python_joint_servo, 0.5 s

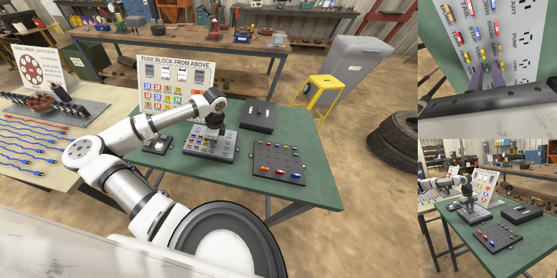R joints -76 91 83 126 86 95 40, 617 85 55, 1 0 -100, 100 -1 1, 20. Torso joints 633. Base. Camera 245 18 540, 62 15 -77, 23 -97 0
arm.servo_j([-1.324, 1.583, 1.445, 2.206, 1.494, 1.660, 0.695])
arm.gripper.move(0.020)
torso.move(0.633)
base.move(0.000, 0.000, 0.000)

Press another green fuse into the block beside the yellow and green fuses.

arm.servo_j([-1.262, 1.619, 1.399, 2.198, 1.437, 1.678, 0.634])
